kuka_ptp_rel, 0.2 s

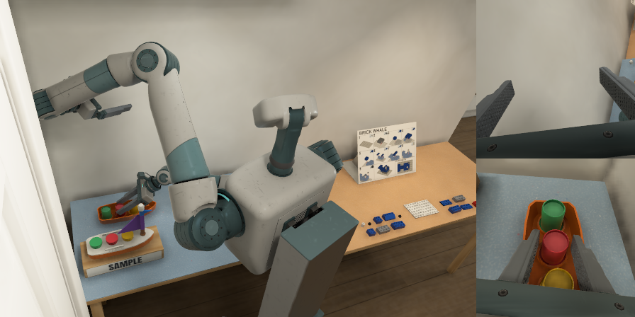R joints 38 0 -48 62 -130 44 -32, 711 168 53, 36 68 -65, 89 -46 1, 48. L joints 135 -13 136 99 101 110 -156, 668 161 640, 31 -91 -27, -90 -18 -41, 128. Torso joints 864. Camera -400 641 1317, 54 -56 -63, -65 -75 11

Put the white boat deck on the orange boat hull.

R: PTP_REL {A1 -0.44, A2 1.58, A3 0.17, A4 4.00, A5 -1.01, A6 2.00, A7 2.30}
